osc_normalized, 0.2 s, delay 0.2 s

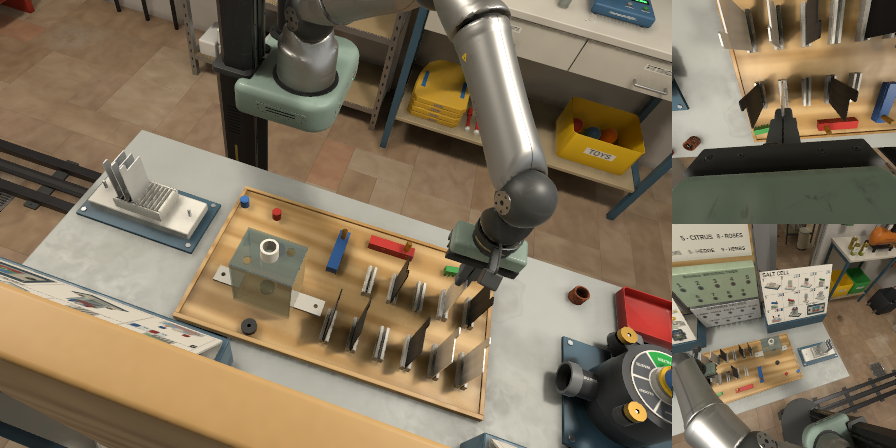R 485 -465 124, 0 0 -100, -100 0 0, 1. Base. Camera 296 -895 757, -7 59 -81, 95 28 13

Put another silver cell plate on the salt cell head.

[-0.126, 0.002, 0.249, 0.000, 0.000, 0.000, 1.00, 0.000, 0.000, 0.000]
